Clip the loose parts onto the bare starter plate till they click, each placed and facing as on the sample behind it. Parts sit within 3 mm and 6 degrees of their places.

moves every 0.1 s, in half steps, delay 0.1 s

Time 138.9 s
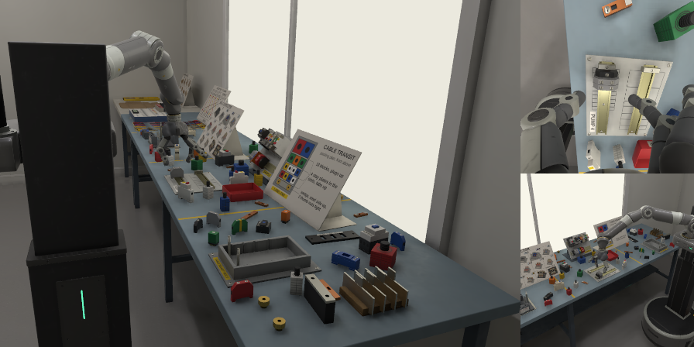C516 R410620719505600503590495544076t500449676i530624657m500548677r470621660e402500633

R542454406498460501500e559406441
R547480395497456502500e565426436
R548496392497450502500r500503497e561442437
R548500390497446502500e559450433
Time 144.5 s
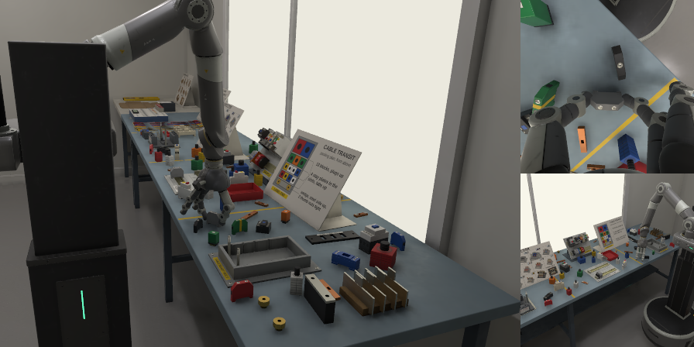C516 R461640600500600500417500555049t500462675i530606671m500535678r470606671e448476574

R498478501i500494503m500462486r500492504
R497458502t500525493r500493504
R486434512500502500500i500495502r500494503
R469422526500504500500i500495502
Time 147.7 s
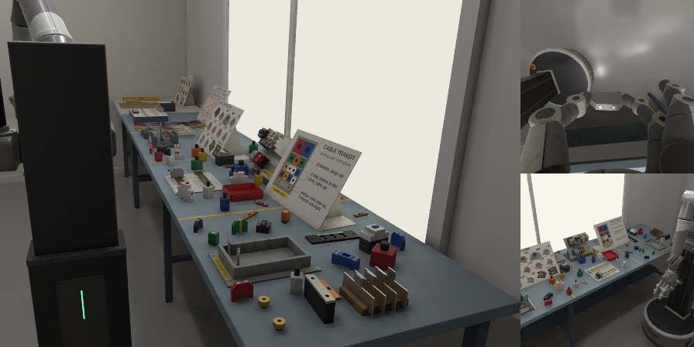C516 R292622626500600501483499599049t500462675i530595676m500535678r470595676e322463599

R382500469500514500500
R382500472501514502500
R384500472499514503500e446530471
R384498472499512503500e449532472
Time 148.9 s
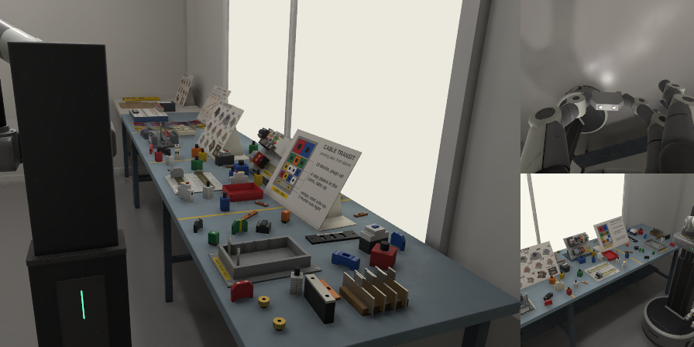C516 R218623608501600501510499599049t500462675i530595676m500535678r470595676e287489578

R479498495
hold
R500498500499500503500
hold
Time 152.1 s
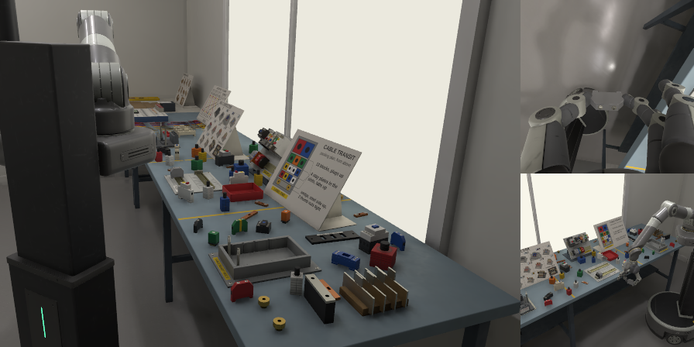C516 R357623689501600500584499554049t500462675i530595676m500535678r470595676e378491615

R503498501501502502500 B560497447
B555497453
B548498458
B538498466
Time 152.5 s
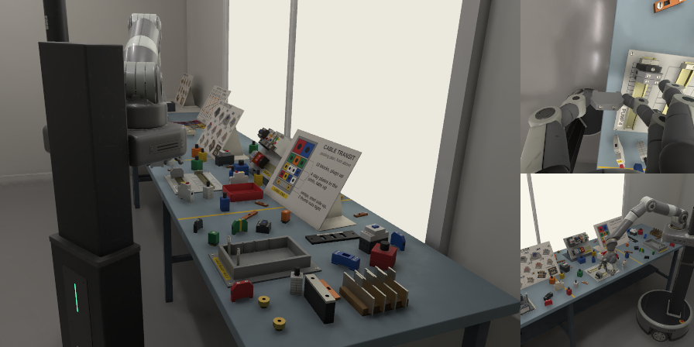C516 R398623714500600500592500540049t500462675i530595676m500535678r470595676e407491637

R495498496 B529499475
B518499485
R493498497 B507499495
R496498498501498497500
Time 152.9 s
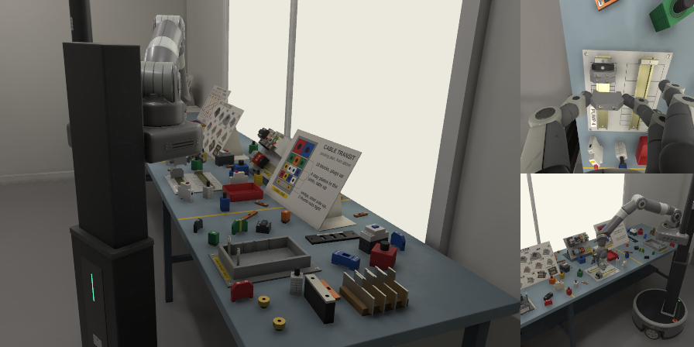C516 R413623721500600500594500535049t500462675i530595676m500535678r470595676e418491644

hold
hold
hold
hold
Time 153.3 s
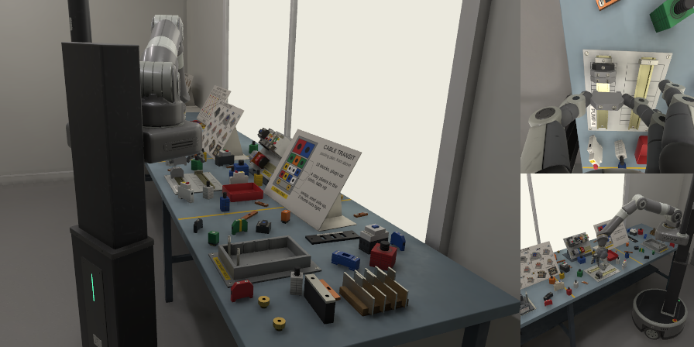C516 R412623720501600500593499536049t500462675i530595676m500535678r470595676e417491644

hold
hold
hold
B500500500
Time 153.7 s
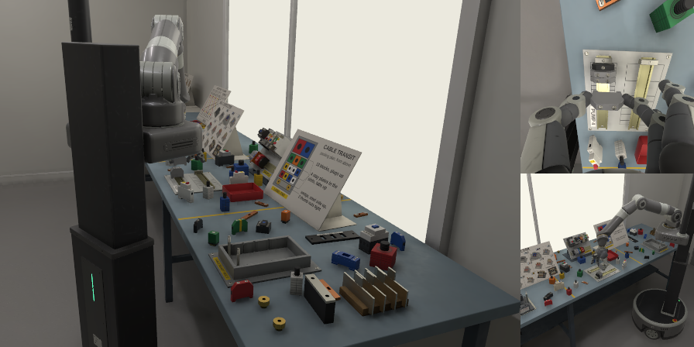C516 R412623720501600500593499536049t500462675i530595676m500535678r470595676e417491644

hold
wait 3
R493508493
R486518490
R488538496500498500500
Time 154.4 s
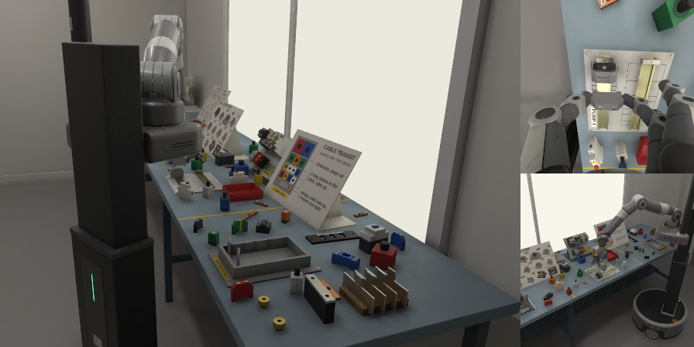C516 R410625719501600500593499536049t500462675i530595676m500535678r470595676e416491644

R493550507
R497548507
R499532506
R498514501
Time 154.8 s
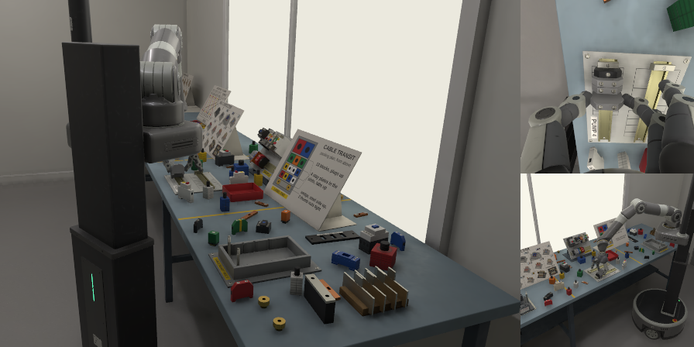C516 R409634721501600500593499537049t500462675i530595676m500535678r470595676e416499647

R500504500
hold
hold
hold
R499506503503498501500
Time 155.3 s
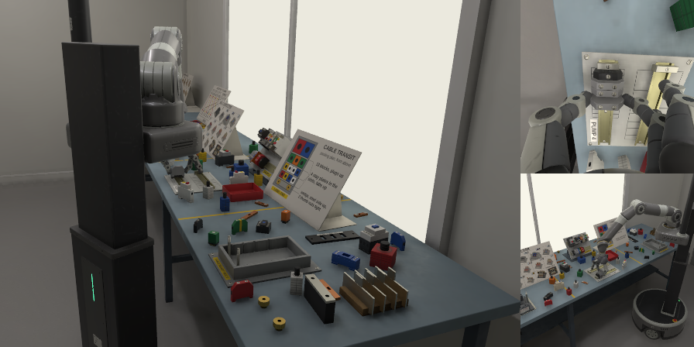C516 R409635721501600500593499537049t500462675i530595676m500535678r470595676e416500647

R499512503
R500514500
R499512503
R500512500
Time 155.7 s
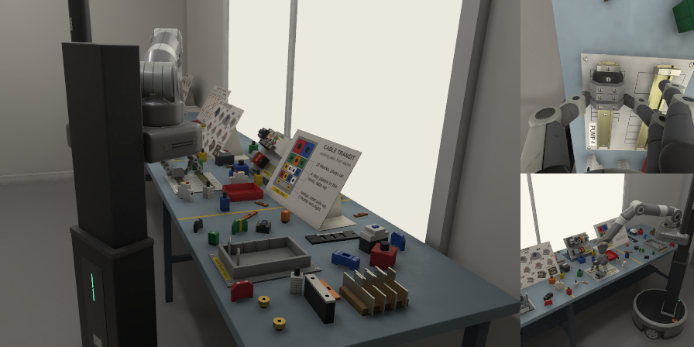C516 R409638721501600501593499537049t500462675i530595676m500535678r470595676e416502647

R500512500
R502516499
R502524499
R502528499
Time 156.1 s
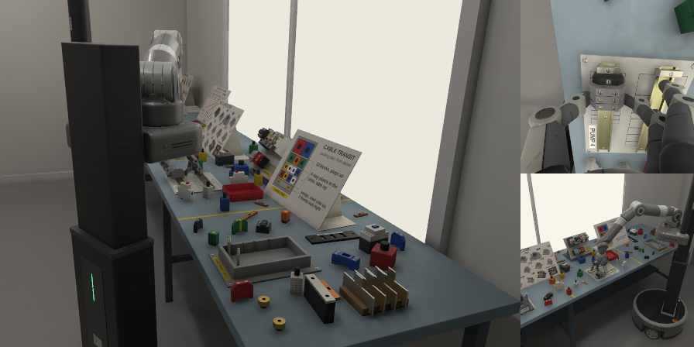C516 R409639721501600502593499537049t500463675i530595676m500535677r470595676e416503648

R502530499
R502532499t500526492m500462486
Rt500527492m500461485
Rt500528492m500459485
Rt500530491m500456483
R502526499t500532490m500453481
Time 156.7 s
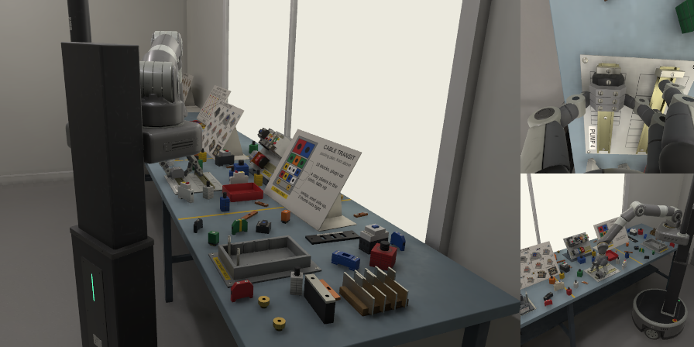C516 R409639721500600502593499537049t500463675i530595676m500535677r470595676e416504648

R502516499
R502506499
R502498499
R500494500
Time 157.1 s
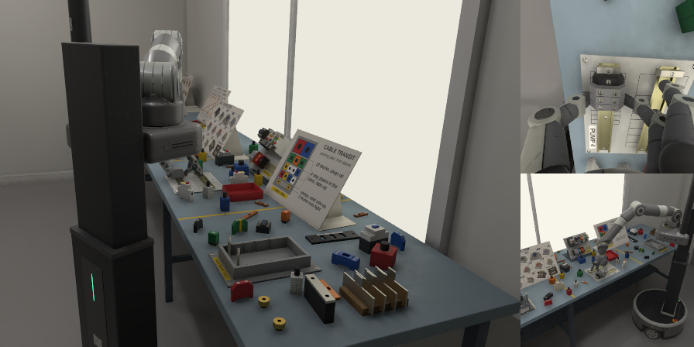C516 R409639721501600501593499537049t500462675i530595676m500535677r470595676e416503648

R500494500t500531490m500454481
hold
Rt500529491m500456482
Rm500457483
Rt500522494m500467489
R502496499t500508499m500488498
R502498499t500499500m500501500
Rt500498500m500502500
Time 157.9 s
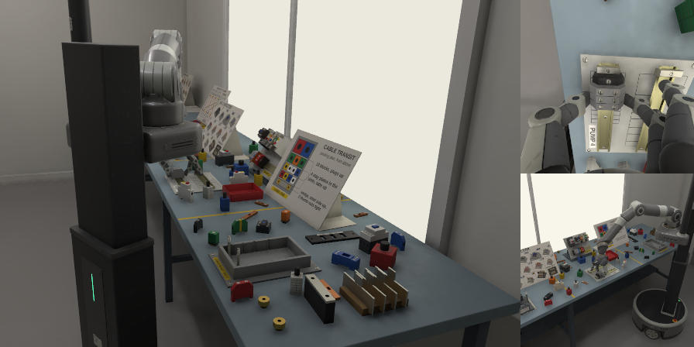C516 R409638721501600502593499537052t500461676i530595676m500536678r470595676e415502648

R500500500t500497500m500503500
Rt500497500m500503500
Rt500493500i500514493m500507500r500514492
Ri500520489r500517491
Rt500496500i500520488r500517490
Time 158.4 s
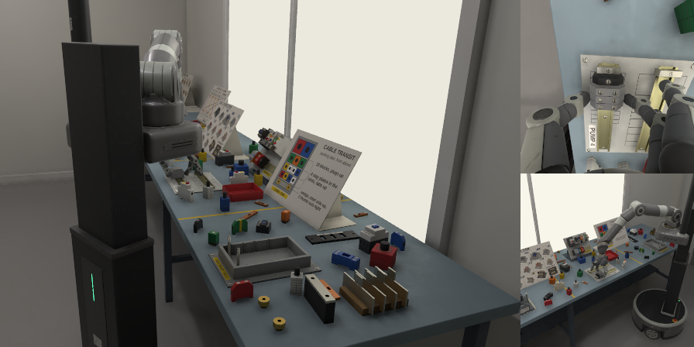C516 R409638721501600502593499537062t500456676i530603673m500542678r470602673e415503648

R502498499t500497500i500514489m500504500r500516489
R502480499t500495500i500510492m500505500r500512491
R500456500i500507494r500509492
R501424497
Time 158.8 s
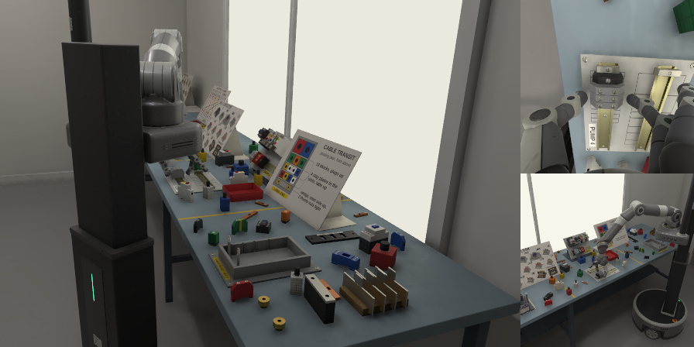C516 R409635722501600502593499537072t500451676i530622660m500547678r470621660e416499647

R504400495i500502498r500503497
R511386488498502501500
R522386475498506501500
R540396456498510501500
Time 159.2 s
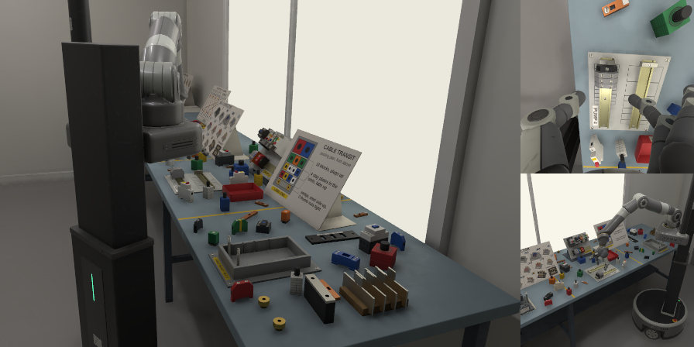C516 R411610719500600502593499536076t500449675i530624657m500548678r470621661e417480639

R555412438497512499500r500505496
R569436424497514499500
R578460413497516499500r500503497
R581482406498518501500
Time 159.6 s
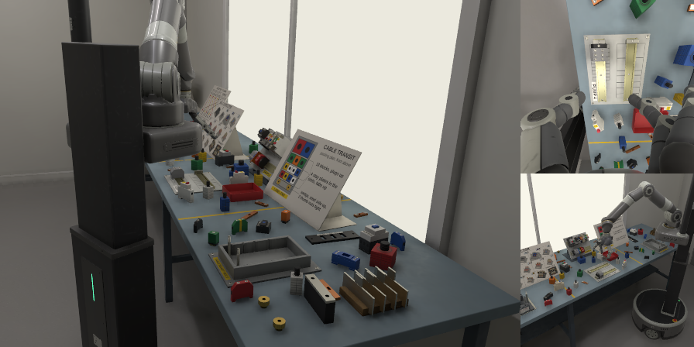C516 R423596705501600502596499527076t500449675i530624657m500548678r470624657e423461626

R581494406498518501500
R583500405497520499500
R583500405497520499500
R581500406497520499500
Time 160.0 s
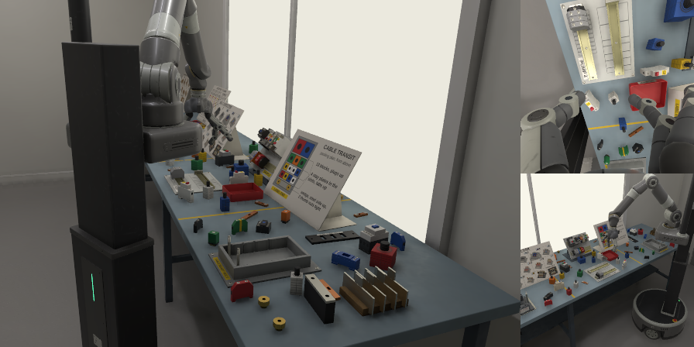C516 R441594684500600502599499513076t500449675i530624657m500548678r470625657e431451615

R583500405497522499500
R583500405498522501500
R581500406498522501500
R582500408499524498500
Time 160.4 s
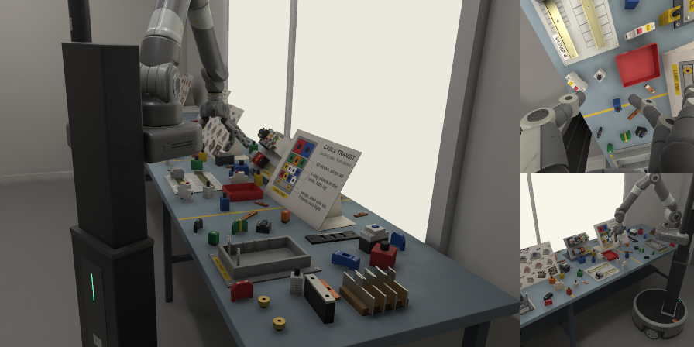C516 R460594663500600501600500496076t500449675i530624657m500548678r470625657e439445606

R584500411499524498500
R588500413497524499500
R593502417497524499500
R597502422498524501500
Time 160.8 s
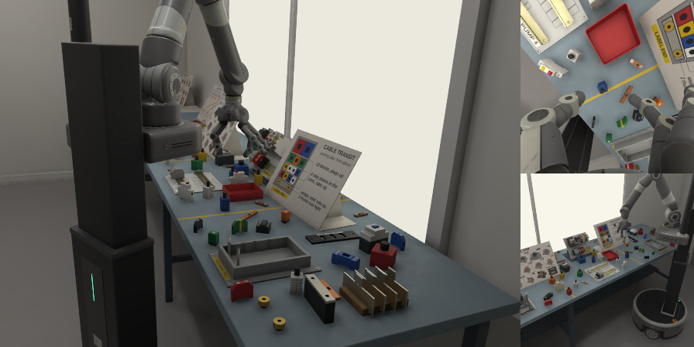C516 R479594643500600501597500477076t500449675i530624657m500548678r470625657e447443599

R598500423500524500500
R601500428499524498500
R604500432499526498500e552510481
R607502437498526501500
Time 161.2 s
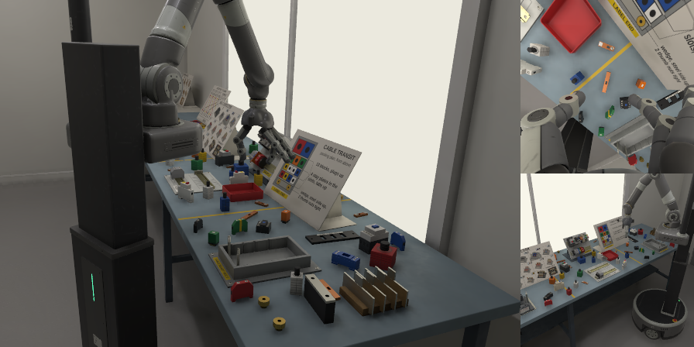C516 R504594624500600500590500457076t500449675i530624657m500548678r470625657e458444594

R610500442500524500500
R610500442499524498500
R609500443499524498500
R609500443499524498500
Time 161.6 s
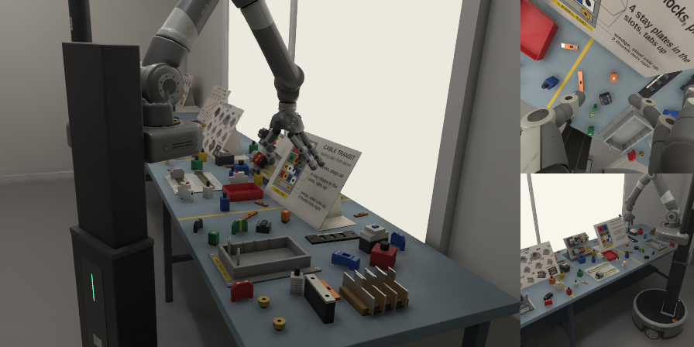C516 R526595613499600500582500442076t500449675i530624657m500548678r470625657e471448591

R610502442499524498500
R610502442500522500500
R611500443500522500500
R610500442501522497500
